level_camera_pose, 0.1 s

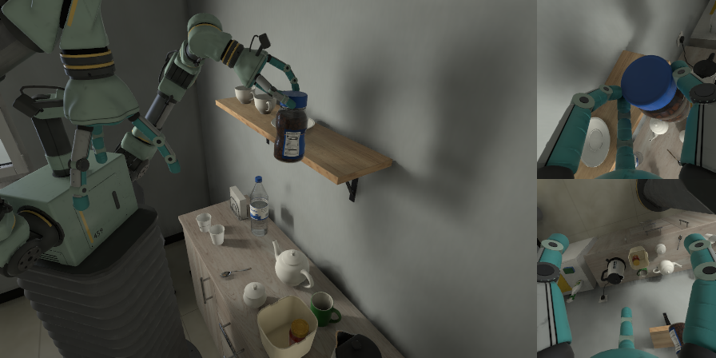R -235 233 420, 0 100 0, 25 0 97, 142, tips 0 -82 147, 71 41 147, -71 41 147. L 55 196 754, 85 53 -7, -14 9 -99, 44, tips 0 67 150, 8 -10 148, -6 -8 147. Camera 1008, 0 51 86, 100 0 0
R441558355500600500525500597142t500500500i500500500m500500500 L514549438585553493486509401044t500500500i500500500m500500500

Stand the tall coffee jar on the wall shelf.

L526547443585553492485509402029t500478502i496508496m508516492
